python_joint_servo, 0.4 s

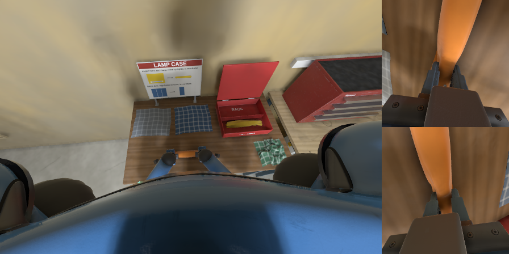R joints -33 -22 103 -12 -64 -53, 333 -101 32, 35 0 -94, 94 0 35, 24. L joints -34 -21 102 -13 -65 -52, 334 97 32, 35 0 -94, -94 0 -35, 25. Torso joints 833. Base. Head -6 63. Camera 93 -6 919, 45 -5 -89, -10 -99 0
right.servo_j([-0.574, -0.376, 1.794, -0.206, -1.123, -0.933])
right.gripper.move(0.024)
left.servo_j([-0.595, -0.367, 1.789, -0.219, -1.137, -0.914])
left.gripper.move(0.025)
torso.move(0.833)
base.move(0.000, 0.000, 0.000)
head.move(-0.102, 1.098)

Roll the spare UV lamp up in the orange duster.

right.servo_j([-0.442, -0.232, 1.728, -0.021, -1.440, -1.116])
right.gripper.move(0.016)
left.servo_j([-0.460, -0.222, 1.721, -0.033, -1.450, -1.111])
left.gripper.move(0.017)
